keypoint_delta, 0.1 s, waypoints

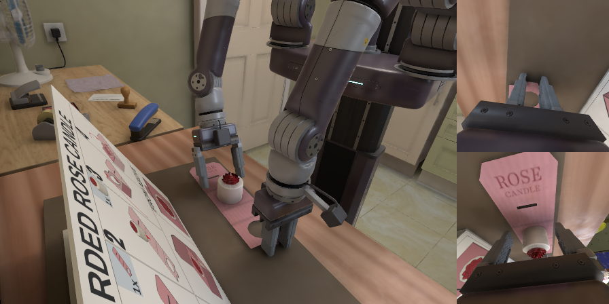R 5 389 543, 22 90 -39, 87 1 50, 86. L 110 406 366, 1 100 0, -86 1 -51, 28. Base. Camera 434, 3 51 86, 100 -5 0

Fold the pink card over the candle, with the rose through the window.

R489498520487508513495508518 L500499500504501503497501499 B500500500
